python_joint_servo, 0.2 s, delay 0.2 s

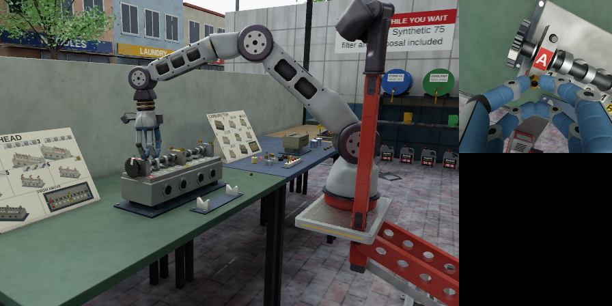R joints -25 42 70 1 72 90, 886 282 200, -7 -1 -100, 42 -91 -2, 7, tips 19 -12 146, 18 11 145, -18 5 144, -18 -6 144. Torso joints 391. Base. Camera 56 1088 441, 53 -83 -20, -84 -54 2
arm.servo_j([-0.435, 0.740, 1.224, 0.018, 1.249, 1.563])
arm.gripper.move(0.007)
arm.move_thumb(0.019, -0.012, 0.146)
arm.move_index(0.018, 0.011, 0.145)
arm.move_middle(-0.018, 0.005, 0.144)
arm.move_ring(-0.018, -0.006, 0.144)
torso.move(0.391)
base.move(0.000, 0.000, 0.000)

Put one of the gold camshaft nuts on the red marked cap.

arm.servo_j([-0.439, 0.736, 1.234, 0.067, 1.207, 2.507])
arm.gripper.move(0.000)
arm.move_thumb(0.019, 0.002, 0.139)
arm.move_index(0.018, -0.008, 0.136)
arm.move_middle(-0.018, -0.009, 0.136)
arm.move_ring(-0.018, 0.009, 0.136)
